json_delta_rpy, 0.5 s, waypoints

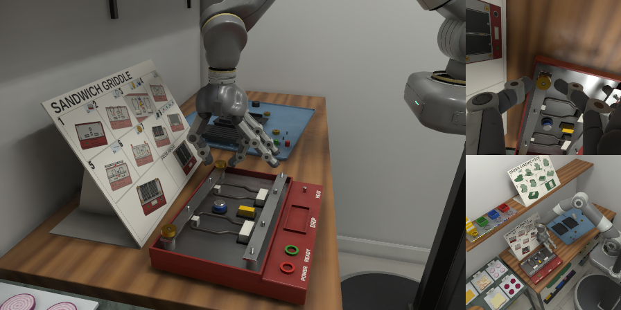R 594 250 945, 0 0 -100, -99 -13 0, 35, tips 0 -30 176, 30 124 157, 0 28 178, -30 123 159. Base. Camera 403 980 1301, 20 -89 -42, -97 -23 3

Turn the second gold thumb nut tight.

{"arm": {"position": {"x": 0.0, "y": 0.0, "z": -4.0}, "rotation": {"roll": 0.0, "pitch": 0.0, "yaw": 5.0}, "thumb": {"thumb_x": 0.0, "thumb_y": -0.7, "thumb_z": -0.1}, "index": {"index_x": 0.0, "index_y": -1.2, "index_z": 1.1}, "middle": {"middle_x": 0.0, "middle_y": -0.3, "middle_z": -0.1}, "ring": {"ring_x": 0.0, "ring_y": 1.6, "ring_z": -1.0}}, "base": {"forward": -0.1, "left": 0.0, "turn_left": 0.0}}
